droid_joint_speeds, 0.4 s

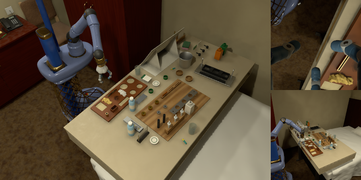R joints 57 38 -50 105 36 55 -30, 30 -452 971, 1 0 -100, -4 -100 0, 60, tips 0 -38 146, 32 18 146, -33 19 146. Torso joints 576. Base. Camera -640 -1684 2332, 42 52 -74, 75 -67 -5

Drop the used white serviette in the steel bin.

[0.01, 0.00, 0.00, 0.00, 0.00, 0.00, -0.01, 0.58, 0.000, 0.000, 0.000, 0.000, 0.000, 0.000, 0.000, 0.000, 0.000, 0.000, 0.147, -0.073, -0.257]
